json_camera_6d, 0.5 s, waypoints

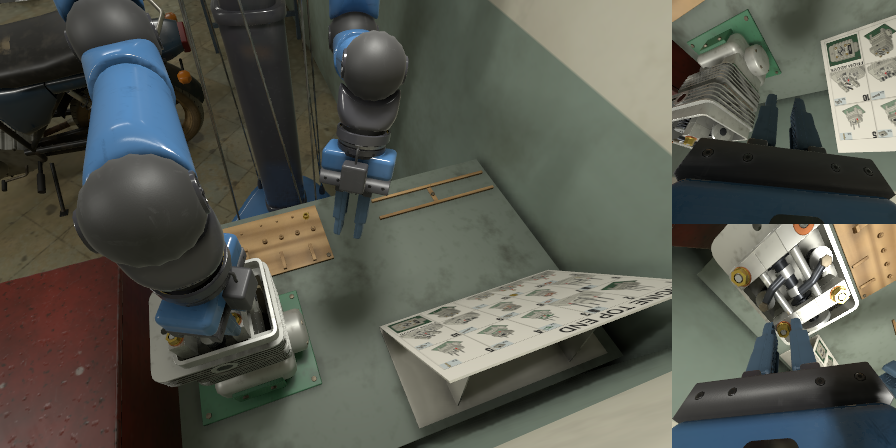R -129 112 417, -1 54 84, 11 -83 54, 19. L 20 2 521, -11 84 54, 97 21 -13, 20. Base. Camera 714, 1 -54 -84
{"right": {"position": [-0.129, 0.112, 0.417], "rotation": [-0.993, -0.101, 0.055, 0.114, -0.835, 0.538], "gripper": 0.019}, "left": {"position": [0.020, 0.002, 0.521], "rotation": [0.220, -0.507, 0.834, 0.970, 0.208, -0.129], "gripper": 0.020}, "base": [0.000, 0.000, 0.000]}

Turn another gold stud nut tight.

{"right": {"position": [-0.129, 0.112, 0.416], "rotation": [-0.583, 0.681, -0.444, -0.813, -0.493, 0.310], "gripper": 0.019}, "left": {"position": [0.020, 0.002, 0.521], "rotation": [0.216, -0.513, 0.831, 0.971, 0.205, -0.126], "gripper": 0.020}, "base": [-0.001, 0.000, 0.000]}
